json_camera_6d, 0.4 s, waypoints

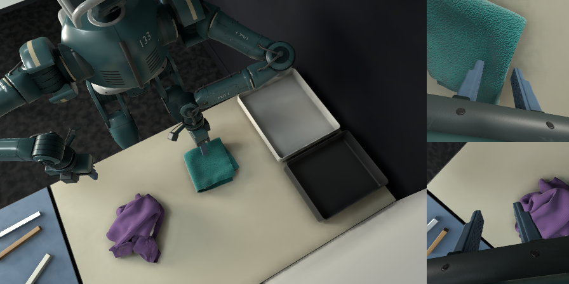R -377 101 913, 3 40 92, 100 -6 0, 44. L -41 19 1098, 17 63 76, -43 -64 63, 40. Base. Camera 1807, -2 -40 -92
{"right": {"position": [-0.377, 0.101, 0.913], "rotation": [-0.052, -0.914, 0.403, 0.998, -0.058, -0.003], "gripper": 0.044}, "left": {"position": [-0.041, 0.019, 1.098], "rotation": [-0.885, 0.437, -0.163, -0.434, -0.643, 0.631], "gripper": 0.040}, "base": [0.000, 0.000, 0.000]}

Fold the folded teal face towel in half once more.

{"right": {"position": [-0.376, 0.100, 0.913], "rotation": [-0.052, -0.914, 0.403, 0.998, -0.058, -0.003], "gripper": 0.044}, "left": {"position": [-0.037, -0.003, 1.069], "rotation": [-0.885, 0.435, -0.166, -0.453, -0.720, 0.526], "gripper": 0.040}, "base": [-0.001, 0.000, 0.000]}
